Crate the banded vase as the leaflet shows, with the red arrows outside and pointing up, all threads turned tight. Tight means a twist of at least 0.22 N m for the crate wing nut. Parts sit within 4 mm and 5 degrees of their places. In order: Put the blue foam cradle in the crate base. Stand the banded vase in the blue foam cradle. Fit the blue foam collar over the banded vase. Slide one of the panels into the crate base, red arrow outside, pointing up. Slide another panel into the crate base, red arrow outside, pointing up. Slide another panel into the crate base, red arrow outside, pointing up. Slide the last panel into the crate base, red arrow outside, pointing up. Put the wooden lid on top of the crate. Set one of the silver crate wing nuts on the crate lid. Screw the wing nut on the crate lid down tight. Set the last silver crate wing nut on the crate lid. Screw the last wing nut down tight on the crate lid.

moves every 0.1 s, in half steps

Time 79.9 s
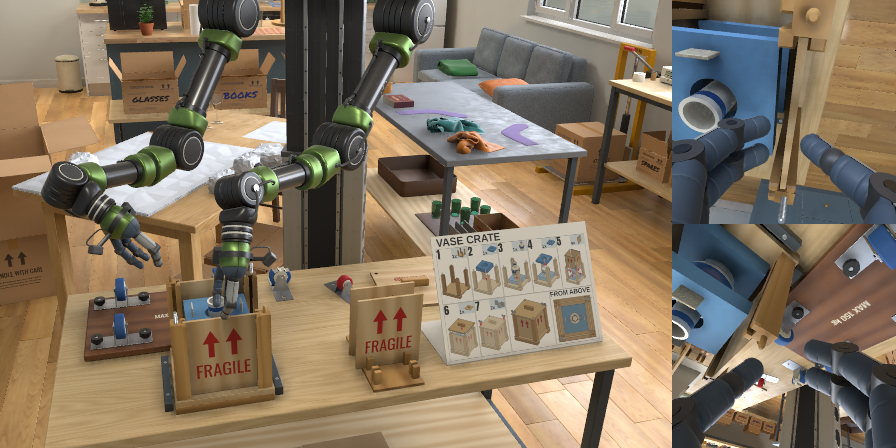C524 R400672588539587530417520552030t500476645i512523646m488523646e406630658 L446680555478597504528510404022t500521645i512481647m488482646e503623643

R609502473434428562500 L575454560506498503500t500502500
R595502477436424561500 L581466564508498505500t500501500
R585504478440420561500 L581476564508496505500m500499500
R577506480448414561500 L584482564508496505500
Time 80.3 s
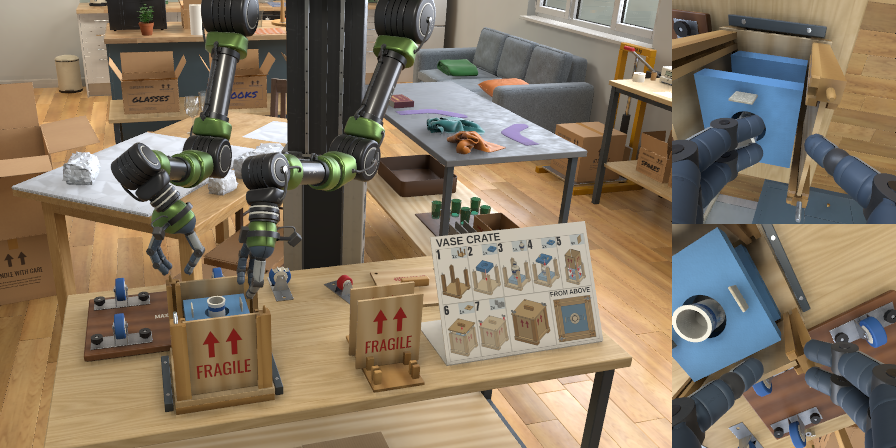C524 R416673583498600502400498510030t500476645i512523646m488523646e421638666 L457673564475597507529514405030t500524645i512477647m488477646e512632651

R570506485455410561500 L584486564508496505500
R565504488462406562500 L585490566509496504500
R561504490468404560500 L586492568509496504500
R557504490476402563500 L584496569509496504500
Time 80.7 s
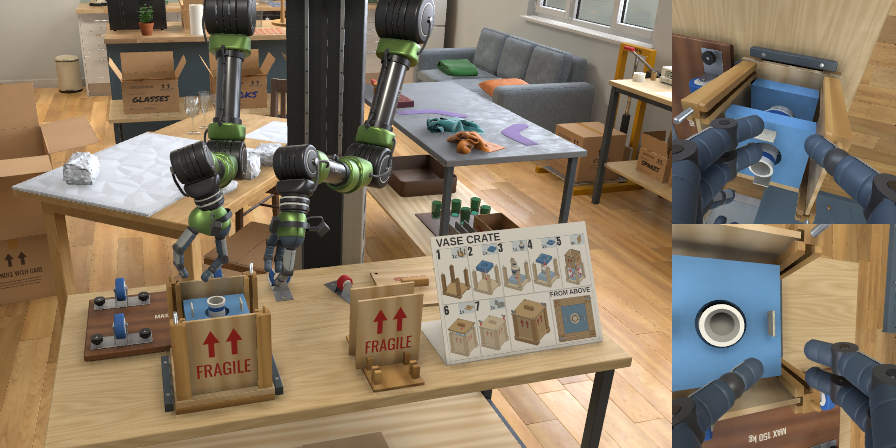C524 R427674579472591469414462466030t500476645i512523646m488523646e431643674 L470671574472596510531518407030t500524645i512477647m488477646e521640660

R554504489484402563500 L585498566509496504500
R552506490494402564500 L585500566508496505500
R552504490501402564500 L585500566508496505500
R552506490508402565500 L585500566508496505500
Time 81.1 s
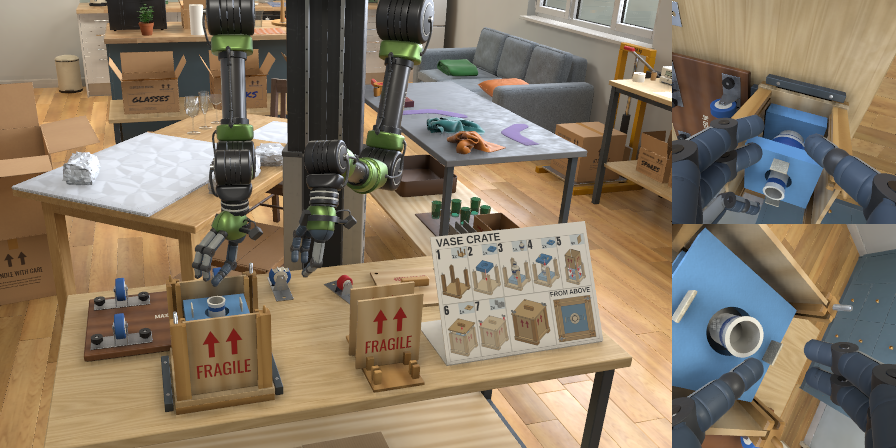C524 R435675576467576444460435435030t500476645i512523646m488523646e436644679 L484670585470594513533523408030t500524645i512477647m488477646e529645670

R553504492514402564500 L583498567509496504500
R555504491521404564500 L583498567510496506500
R559502491527406565500 L583500567509496504500
R564502490534406566500 L583500567508496505500
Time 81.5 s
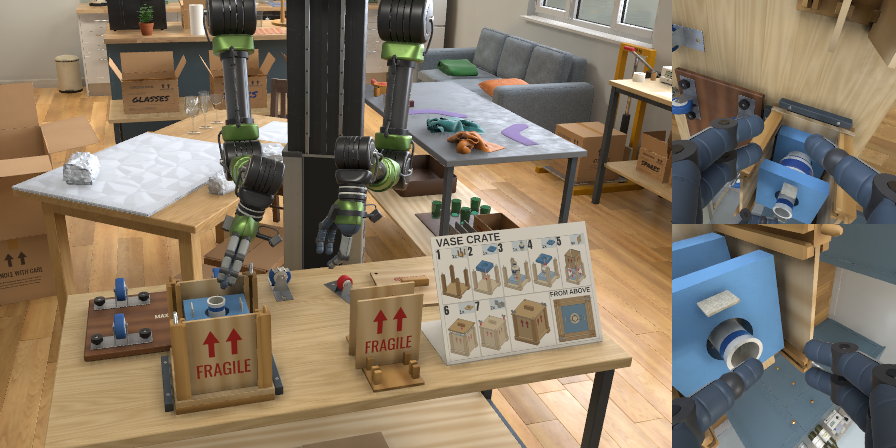C524 R445675574476570433531440426030t500476645i512523646m488523646e440644679 L499670597466592517534529411030t500524645i512477647m488477646e535648680

R571502491540408565500 L582502565508496505500
R579502493549410559500 L583502567508496505500
R591502493556412555500 L583504567508496505500
R601502499560412546500 L582506565508496505500
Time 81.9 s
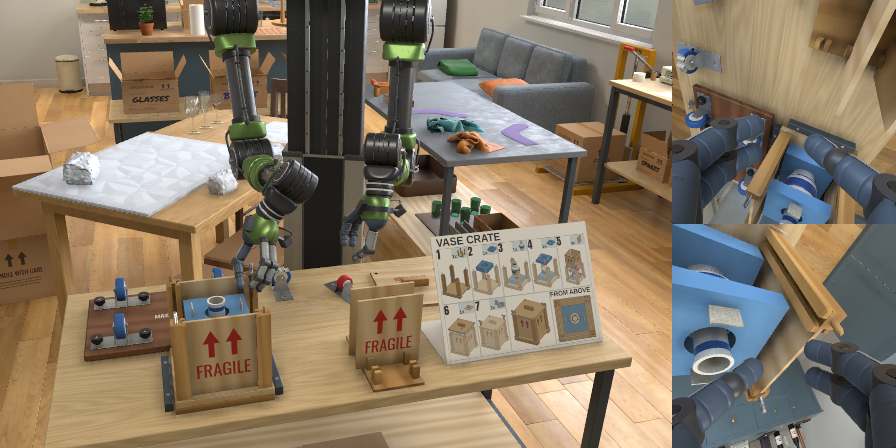C524 R458676572483579441580476445030t500476645i512523646m488523646e447641674 L513671608463591520535533413030t500524645i512477647m488477646e539650690

R610504502562410535500 L582508565508496505500
R610506510554404524500 L578510561
R601506515538396513500 L569510559505498501500
R593508520524388502500 L557510550504498502500
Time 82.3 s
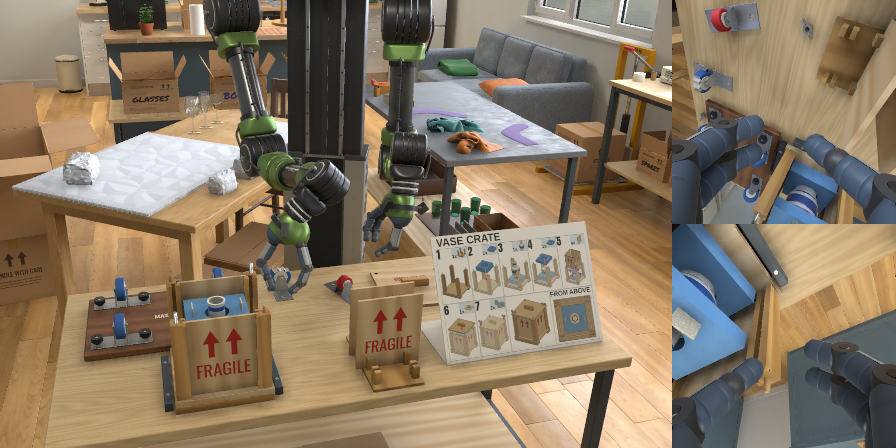C524 R476678573494592461600502490030t500476645i512523646m488523646e454637669 L526673617460589522536537414030t500524645i512477647m488477646e541650700

R588508523515384498500 L542506540
R588510523512382497500 L528504528503500501500
R590510523511382498500
R593512524512382500500
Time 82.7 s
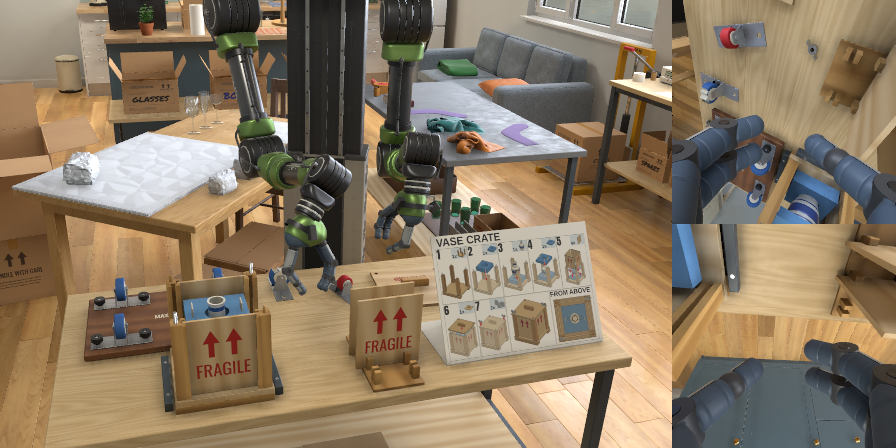C524 R491679577517595474585499553030t500476645i512523646m488523646e453640674 L531673623459588523536539415030t500524645i512477647m488477646e540650705

R598510524510382501500
R601512526511382503500
R607512528510382506500
R607510528509386507500
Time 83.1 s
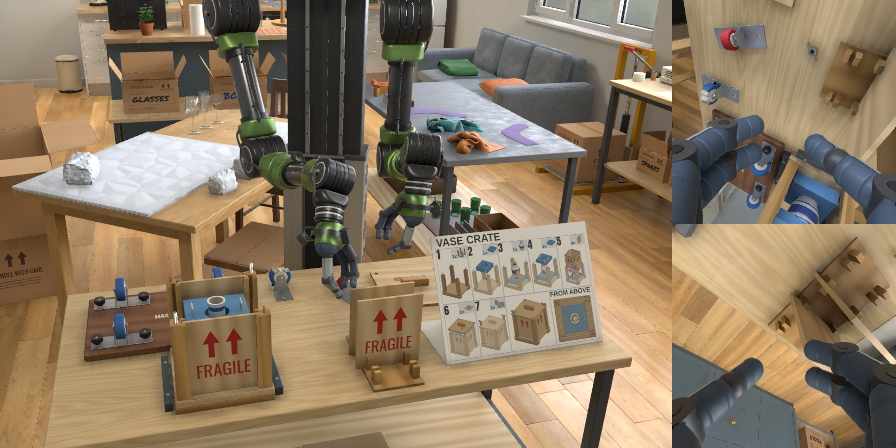C524 R508682581525597495535495594030t500476645i512523646m488523646e454639673 L532674623459588524536539415030t500524645i512477647m488477646e540650705

R607510528506394506500
R596508525503408505500
R578508522502428503500
R551506516502452503500
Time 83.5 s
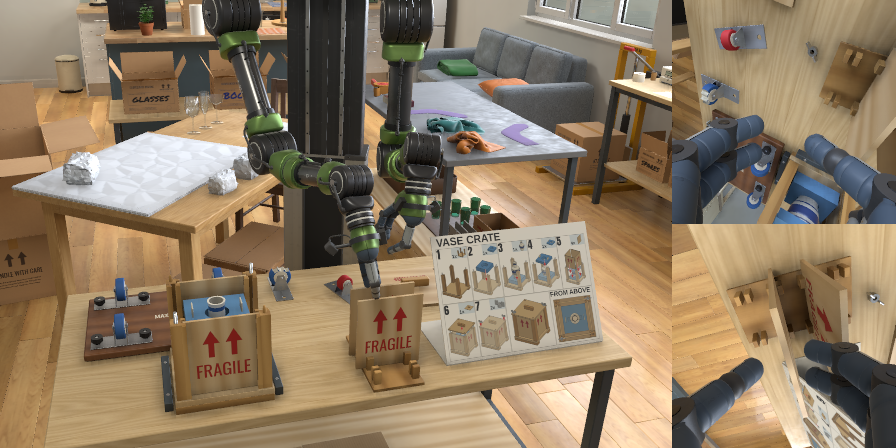C524 R524684586520597511482493598030t500476645i512523646m488523646e460635668 L532674623459588524536539415030t500524645i512477647m488477646e540650705

R528502512501474502500
hold
hold
hold
